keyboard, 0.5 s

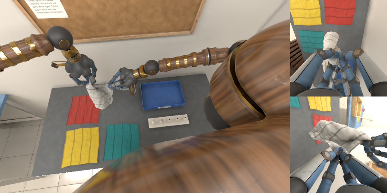R -206 682 406, -86 50 -9, -42 -61 67, 1, tips 0 -9 182, 11 -1 184, -2 12 184, -11 2 184. L -313 610 395, 0 100 -1, -78 0 63, 3, tips 0 11 175, 11 3 175, -1 -11 175, -9 0 174. Base. Head -28 64. Camera 1860, 0 90 43, 100 0 0

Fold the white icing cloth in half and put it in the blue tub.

R> d6 r22 l4 x1 L> x3
